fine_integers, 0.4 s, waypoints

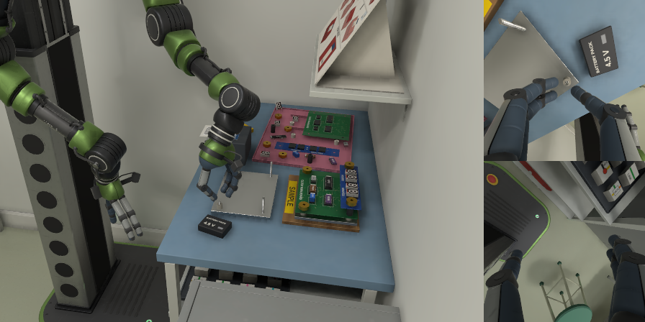R 147 -206 722, 26 -13 -96, 70 -65 28, 126, tips 0 -75 146, 12 74 147, -12 74 147. L 411 -199 857, 5 5 -100, -71 -70 -7, 19, tips 0 19 145, 12 -17 146, -12 -18 146. Base. Camera 598 -1119 1503, -12 85 -51, 99 15 2
14651,-20564,72233,26542,11766,2697,12610,0,-7487,14558,1152,7368,14672,-1151,7367,14672,41094,-19892,85686,-28408,11920,-373,1914,0,1869,14523,1151,-1736,14645,-1151,-1773,14628,0,0,0

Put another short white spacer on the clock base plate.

14649,-20510,72245,26524,11759,2699,12610,0,-7483,14560,1152,7361,14675,-1151,7361,14675,46825,-4698,86486,-30480,6020,-367,2069,0,1962,14530,1152,-1866,14653,-1152,-1879,14637,-5,4,0
